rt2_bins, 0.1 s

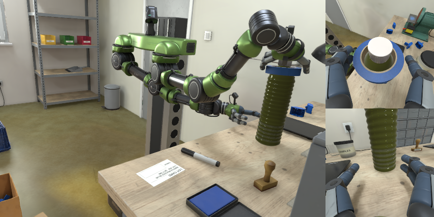R -6 722 213, 18 98 3, 98 -18 0, 96, tips 0 -57 145, 12 56 146, -12 56 146. L 32 817 445, -77 -34 -53, -39 92 -2, 120, tips 0 69 146, 12 -68 147, -12 -68 147. Camera 889 1208 550, -60 -73 -32, -78 62 6

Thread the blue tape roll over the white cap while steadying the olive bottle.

0 128 128 128 128 128 128 61 128 128 128 128 128 128 128 128 128 128 127 134 131 124 128 14 128 128 128 128 128 128 128 128 128
